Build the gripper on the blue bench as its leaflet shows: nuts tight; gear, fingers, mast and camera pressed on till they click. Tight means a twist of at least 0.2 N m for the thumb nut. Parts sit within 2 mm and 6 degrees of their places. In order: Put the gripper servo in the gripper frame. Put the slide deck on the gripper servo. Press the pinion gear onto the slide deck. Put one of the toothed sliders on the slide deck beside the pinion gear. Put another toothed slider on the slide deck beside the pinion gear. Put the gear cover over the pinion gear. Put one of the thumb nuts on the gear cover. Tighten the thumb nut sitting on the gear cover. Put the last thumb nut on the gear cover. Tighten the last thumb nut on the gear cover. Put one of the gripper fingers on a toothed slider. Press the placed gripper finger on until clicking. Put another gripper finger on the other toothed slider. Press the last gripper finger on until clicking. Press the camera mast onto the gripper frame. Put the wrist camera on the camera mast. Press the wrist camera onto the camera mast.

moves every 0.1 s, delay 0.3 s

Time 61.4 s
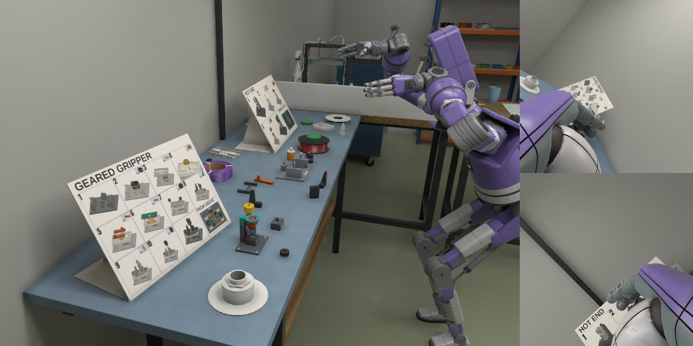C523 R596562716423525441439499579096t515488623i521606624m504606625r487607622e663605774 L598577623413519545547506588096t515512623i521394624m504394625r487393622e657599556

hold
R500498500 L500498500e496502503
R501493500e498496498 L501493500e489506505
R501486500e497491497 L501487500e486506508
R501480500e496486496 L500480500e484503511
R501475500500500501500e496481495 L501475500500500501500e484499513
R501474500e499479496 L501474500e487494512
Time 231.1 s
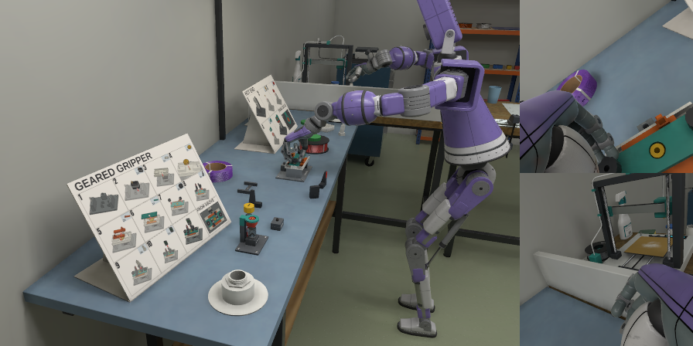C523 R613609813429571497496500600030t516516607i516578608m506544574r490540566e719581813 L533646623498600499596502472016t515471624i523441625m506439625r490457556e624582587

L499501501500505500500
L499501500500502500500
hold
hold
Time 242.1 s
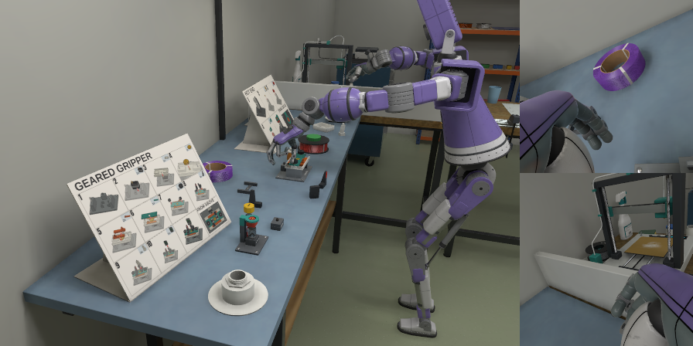C523 R613609812429571497496500600030t516516607i516578608m506544574r490540566e719581813 L522647621500600499598500521049t502479622i523416626m506416625r490460566e614582598

L507502487t505526502
L501502484t500520500
L493501488t495511499
L488500493t493503500
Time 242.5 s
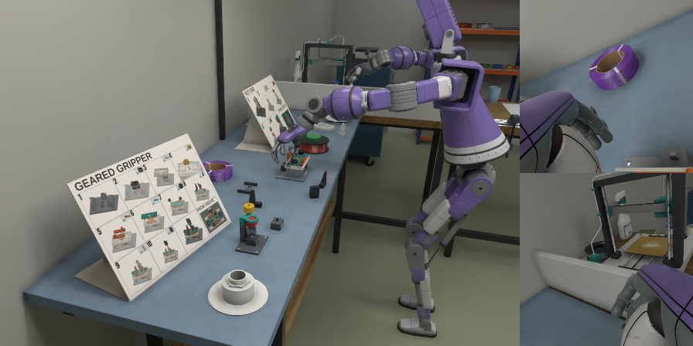C523 R613610813429571497496500600030t516516607i516578608m506544574r490540566e719581813 L526646623499600500598501520047t523477624i523416626m506416625r490460566e617581595

L487499500t493497500
L487499504t495492501
L488500508t493486501
L490499511t493481501
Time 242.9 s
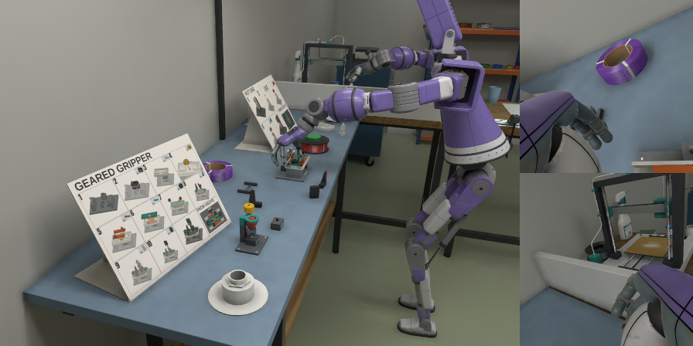C523 R613609813429571497496500600030t516516607i516578608m506544574r490540566e719581813 L525647618500600500598500521074t525505623i523416626m506416625r490460566e617581594

L495499512t495476501
L499499512t499473500
L504499508t504471499
L507499504t507472498
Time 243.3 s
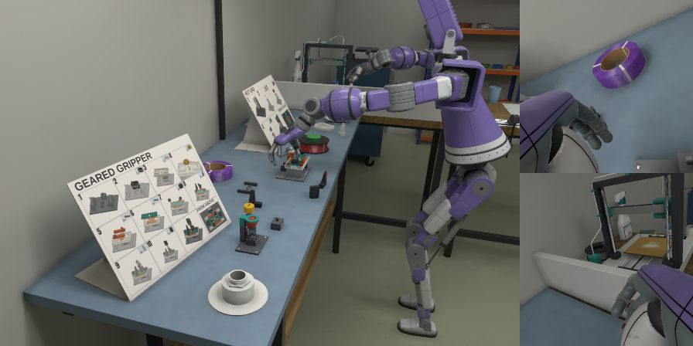C523 R614609813429570497496500600030t516516607i516578608m506544574r490540566e719581813 L523647620501600499598499521078t514509623i523416626m506416625r490460566e614582598

L507500496t505476497
L506500489t502483498
L503499485t498487499
L498499483t494491500
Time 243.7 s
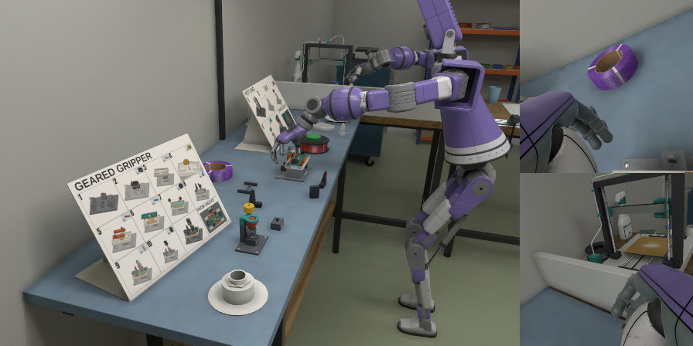C523 R613609813429571497496500600030t516516607i516578608m506544574r490540566e719581813 L525647624500600500598500521060t515491623i523416626m506416625r490460566e615582596

L492500484t490493500e500496501
L488500485t486492500
L486500489t483490500
L486501494t481485500
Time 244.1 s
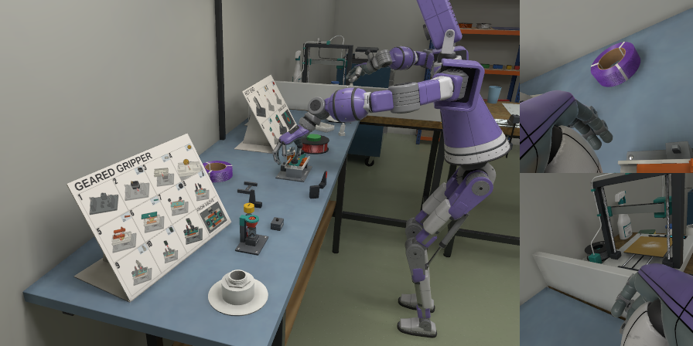C523 R614610813429571497496500600030t516516607i516578608m506544574r490540566e719581813 L527647621500600500598500521055t527485623i523416626m506416625r490460566e617582594

L489501499t479481499
L494502503t482486499
L502501508t485496498
L507499512t500508501
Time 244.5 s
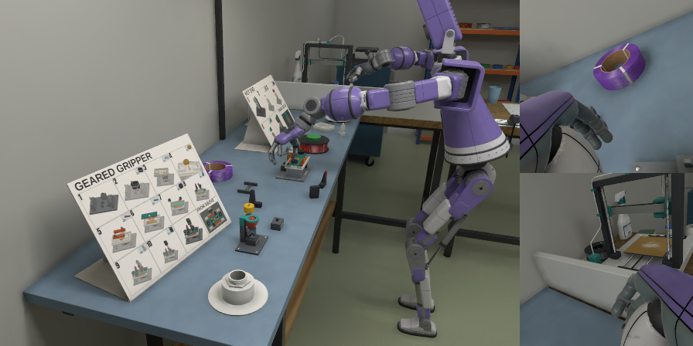C523 R614610813429571497496500600030t516516607i516578608m506544574r490540566e719581813 L522646621500600500598500522060t527491624i523416626m506416625r490460566e614581597

L511500508t505513501
L514501503t507518502
L515503496t507523502
L513503490t502527501
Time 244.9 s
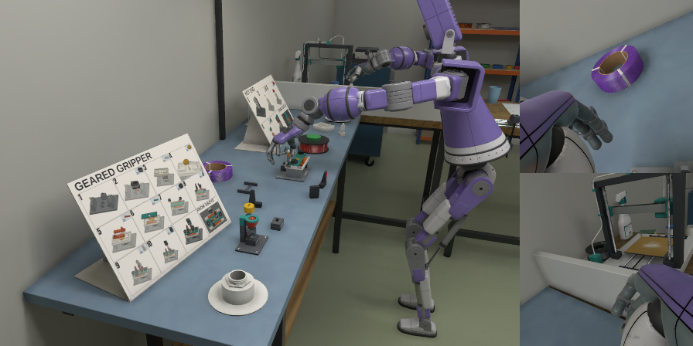C523 R613609812429571497496500600030t516516607i516578608m506544574r490540566e719581813 L522647622500600500598500521044t506474622i523416626m506416625r490460566e614581598

L508502484t497522499
L500501484t495512499
L492501489t497498500
L490500494t498491501
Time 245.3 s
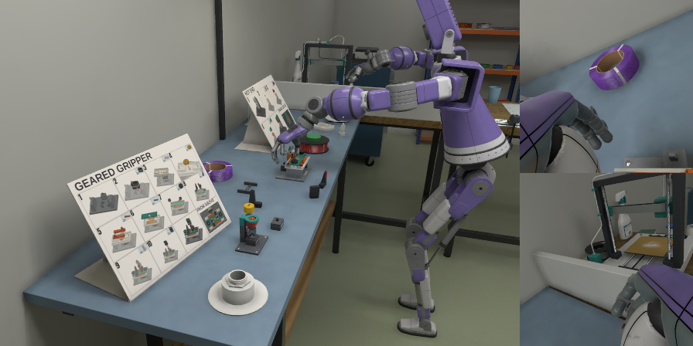C523 R613610813429571497496500600030t516516607i516578608m506544574r490540566e719581813 L526647623500600500598500521061t520491625i523416626m506416625r490460566e616581595

L493499498t499490501
Lt500489501
Lt501487501
Lt501485500
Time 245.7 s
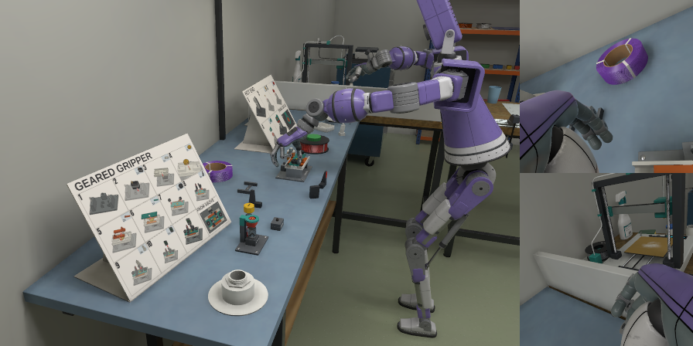C523 R613609813429571497496500600030t516516607i516578608m506544574r490540566e719581813 L525647617500600500598500521070t515500624i523416626m506416625r490460566e617581594

Lt501483500
Lt502482500
Lt502481500
L495499501t503481500
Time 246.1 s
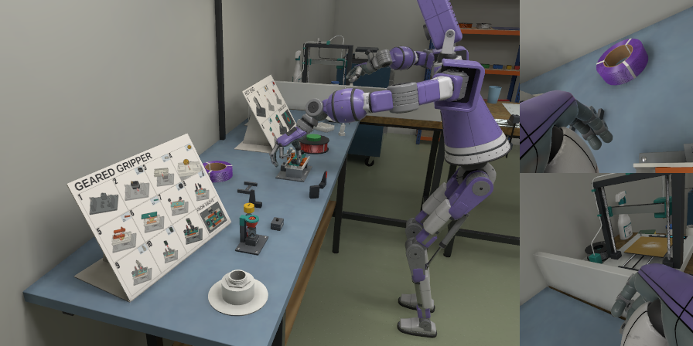C523 R613609813429571497496500600030t516516607i516578608m506544574r490540566e719581813 L525647617500600500598500521069t514500624i523416626m506416625r490460566e617582595

L490499503t504480499
L485499508t505480499
L483499514t507479499
L487498519t511477500
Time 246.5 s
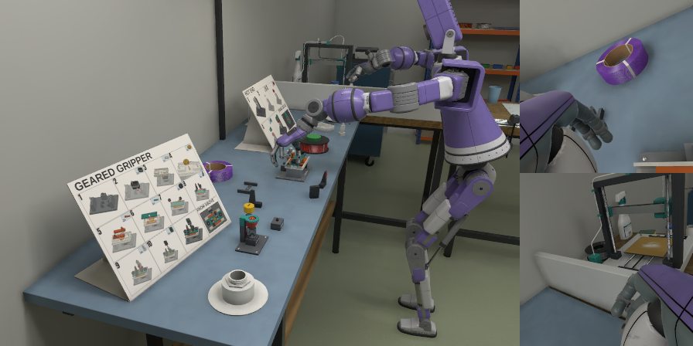C523 R614609813429571497496500600030t516516607i516578608m506544574r490540566e719581813 L525647617500600499598500521066t512496624i523416626m506416625r490460566e616582595

L499501522t512488500e496495507
L512500516t501508501
L519499507t497514501
L520500500t496513501
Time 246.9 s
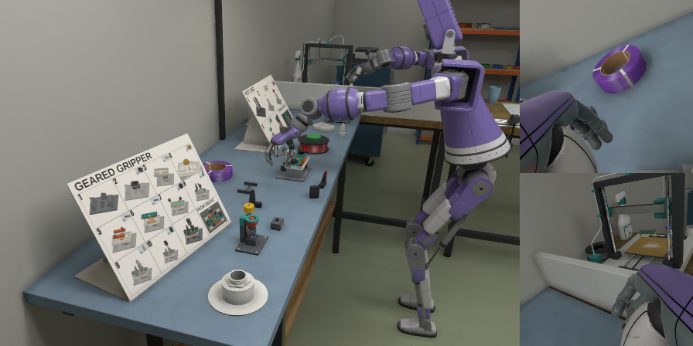C523 R613609812429571497496500600030t516516607i516578608m506544574r490540566e719581813 L519647621500600500598500520047t516478623i523416626m506416625r490460566e612582600

L514500498t498507500
L510500497t499503500
L512499495
L513499493
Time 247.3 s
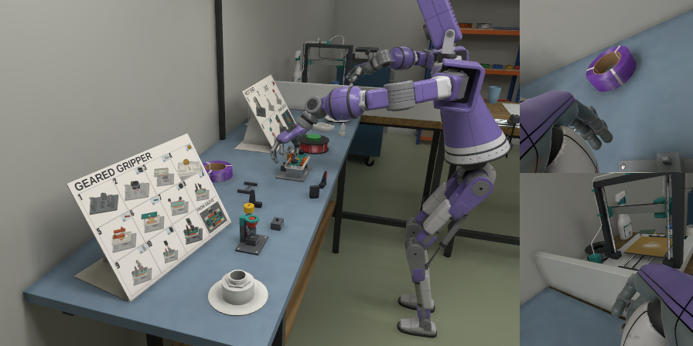C523 R613609813429571497496500600030t516516607i516578608m506544574r490540566e719581813 L526647625500600499598501521057t516487624i523416626m506416625r490460566e615580596

L511499495
L508501496t498505500
L504500499
L501500500
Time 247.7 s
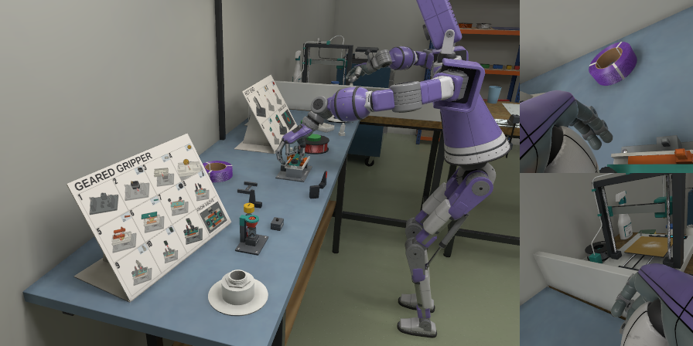C523 R613609813429571497496500600030t516516607i516578608m506544574r490540566e719581813 L531647624499600500598501521056t517486624i523416626m506416625r490460566e619580592

hold
hold
L500500500500478500500t500495500i500504500m500504500
L500500500500455500500t500490500i500509500m500510500e480497524
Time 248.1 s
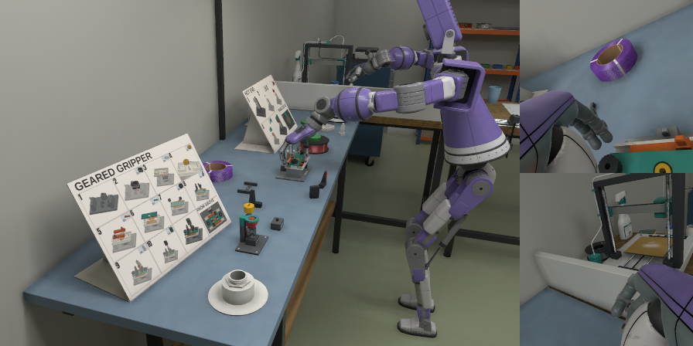C523 R613609813429571497496500600030t516516607i516578608m506544574r490540566e719581813 L533647622500600500598500521060t515491624i523416626m506416625r490460566e621580590

L499500501500446500500t501488500i500512500m500512500
L498500502500444500500t504496500i500501500m500501500
L498501504500444500500t508491499i500503499m500503499r500500498e470504550
L497500505499448501500t513485499i500507499m500506499r500500497e473505553
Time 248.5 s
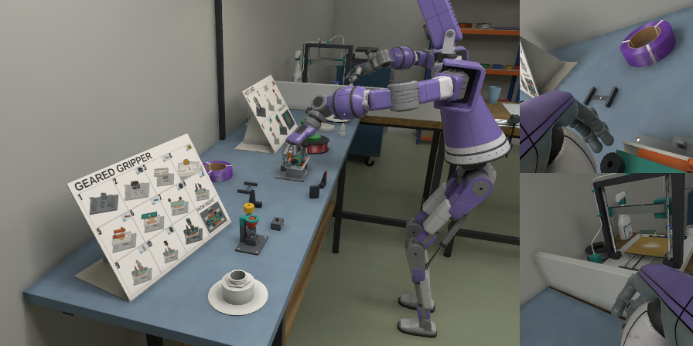C523 R613609812429571497496500600030t516516607i516578608m506544574r490540566e719581813 L533647622500600500581500558048t509485624i523423626m506423625r490460566e617580594

L495499507499466501500t517484499i500509498m500509498r500500497
Lt521486501i499508499m500508499r500500497
L492498504500496502500t521507505i500497501m500498501r500500503
Lt524510506
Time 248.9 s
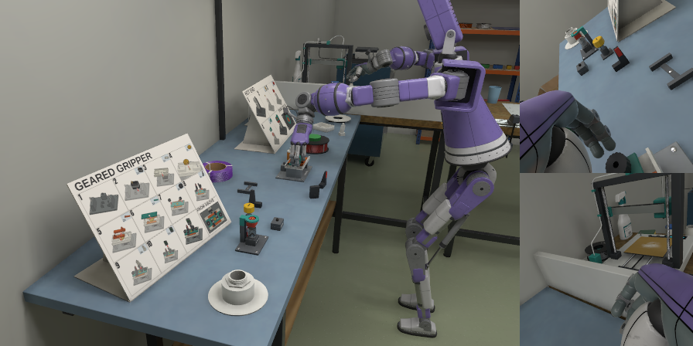C523 R614609812429571497496500600030t516516607i516578608m506544574r490540566e719582813 L535647621501600500519500598028t493473620i523430625m506429624r490460563e606582612

Lt528511506
Lt528502505i501502500m500502500
L493498506t525497505i500505500m500504501
Lt523496505i500505500
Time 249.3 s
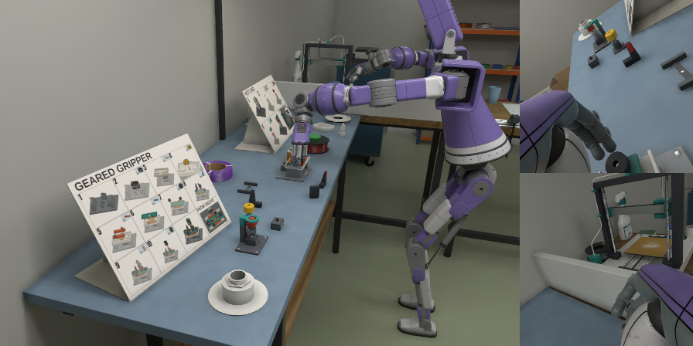C523 R614609812429570497496500600030t516516607i516578608m506544574r490540566e719581813 L535647621501600499515501599027t492472619i523430625m506430625r490460565e604582615

Lt523496504i500505500m500505500
Lt523495504i500505500m500506500
Lt523494504i500505500m500506500
Lt523493504i500500499m500505500
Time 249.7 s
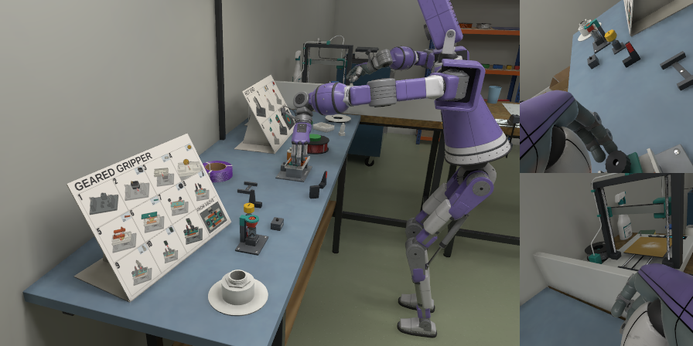C523 R614609812429570497496500600030t516516607i516578608m506544574r490540566e719581813 L535647622501600499515501599020t492469621i524434625m506433626r490460566e604582615

Lt523491503i500500499m500506499
Lt523490503m500506500
Lt523490503i499500500m500505500
Lt523490503m500505500
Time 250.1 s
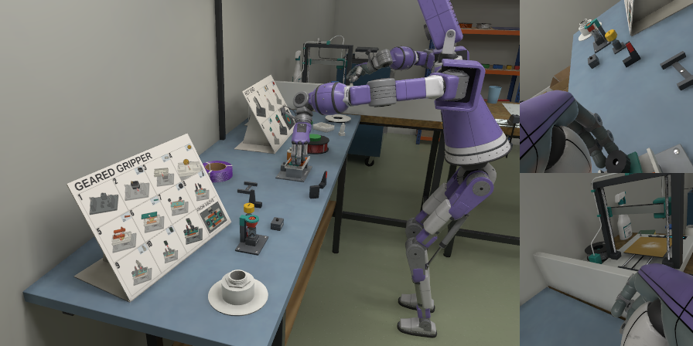C523 R614609812429570497496500600030t516516607i516578608m506544574r490540566e719581813 L535647622501600499515501599015t492468621i524435625m506441625r490460566e604582615

Lt524489501i499503499m500501499
Lt524477497i499509498m499505497r500500498
Lt525465489i498515495m499511493r500500497
Lt513463481i498518494m499515491r500500497
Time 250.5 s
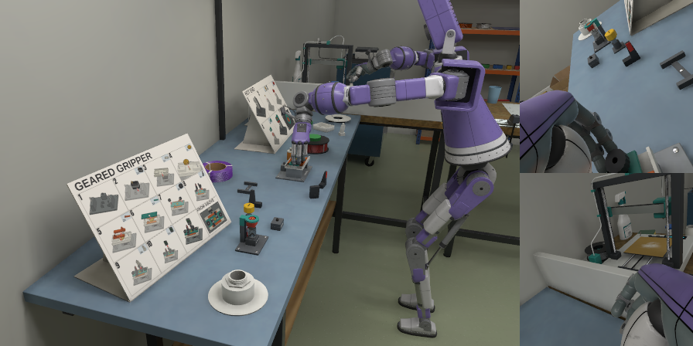C523 R614609813429570497496500600030t516516607i516578608m506544574r490540566e719581813 L535647622501600499514500599011t491466622i523433626m506447625r490460566e604582616

Lr500500497
Lt514465481i498518494r500500497
L494499501500503501500r500500497
L494499501500514501500t514465481i497518493r500499497
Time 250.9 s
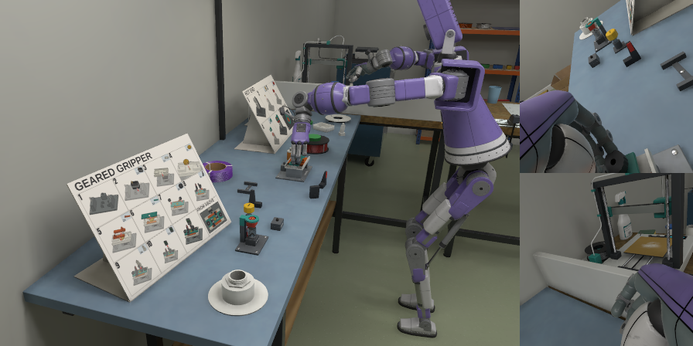C523 R614609813429571497496500600030t516516607i516578608m506544574r490540566e719581813 L534647622501600499513500599001t505457623i523436625m506448624r490460563e604582616

L493499501501526501500m499516491r500499497
L493499501501532501500
L494499502501532501500r500499498
L494499503501533500500e515494475
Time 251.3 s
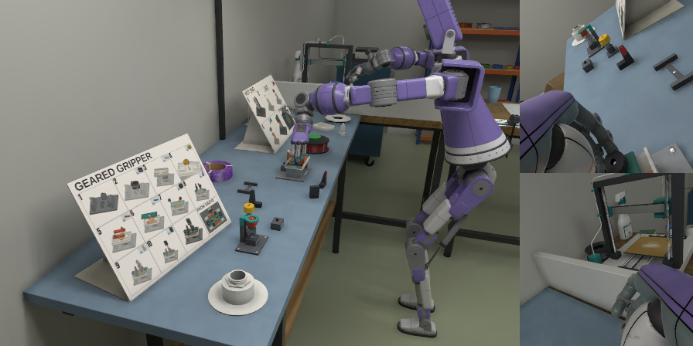C523 R614609813429571497496500600030t516516607i516578608m506544574r490540566e719581813 L534647622501600499525501597000t505457623i523436625m506448624r490459559e605582614

L494499504501533500500r500499499
L495498506501533501500i499516494m500516490r500499499
L495498508501534501500t513469483
L496498510502535500500t511473484
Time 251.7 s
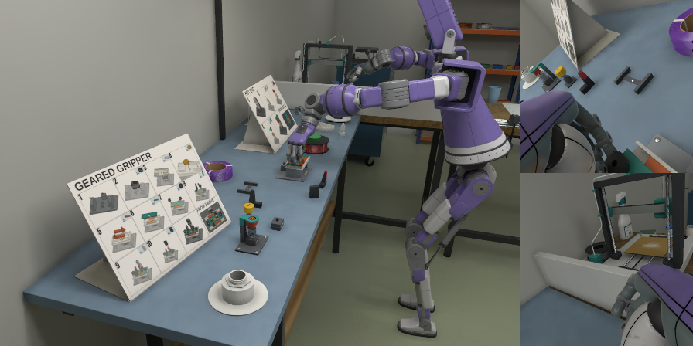C523 R613609812429571497496500600030t516516607i516578608m506544574r490540566e719581813 L534647620501600499565500576000t506453622i522438624m505447625r490458556e611580602

L499498511502534501500t509477486
L501499510501533501500
L501499510501534500500e509498490
L501499511502533500500m499522487
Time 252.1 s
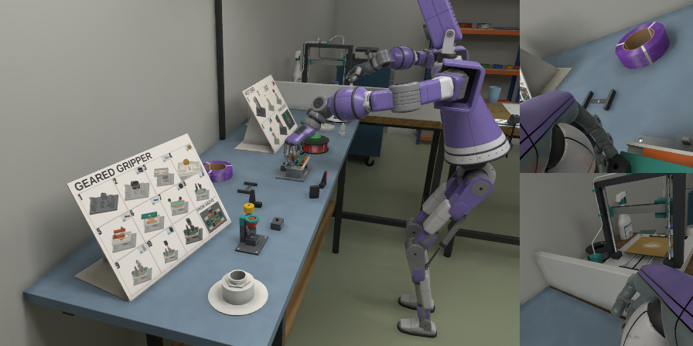C523 R613609812429571497496500600030t516516607i516578608m506544574r490540566e719581813 L533647620501600499592500539000t509446619i523441624m506442627r490457556e618580593

L502499511502534500500
L503499511501534500500
L504499511501533500500
L505499511501533500500
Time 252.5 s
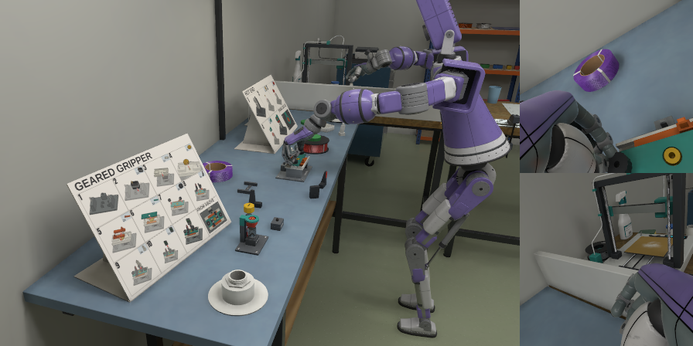C523 R613609812429571497496500600030t516516607i516578608m506544574r490540566e719582813 L532647620500600499600500493000t510446619i522440624m506442627r490457556e622580588

L506499512501532499500
L507500511501522499500
hold
hold
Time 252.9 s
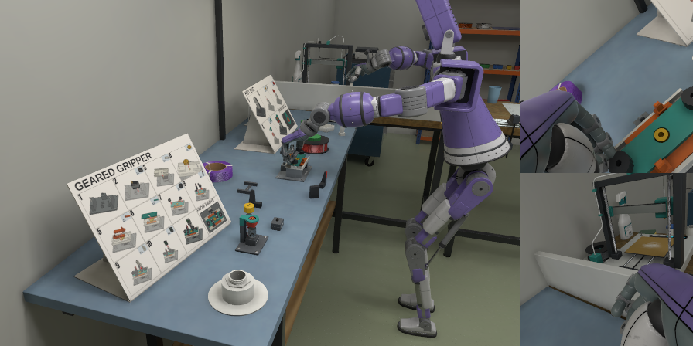C523 R613609812429571497496500600030t516516607i516578608m506544574r490540566e719582813 L531647621499600500586501450000t509445619i522441624m506441627r490457556e622583588

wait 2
Lt508490494i499508497m499514492r500501502
Lt506514503i501497500m500499497r500501505
Lt504529505i501489501m500488498r500500507
Lt506531506i501488502r500500507
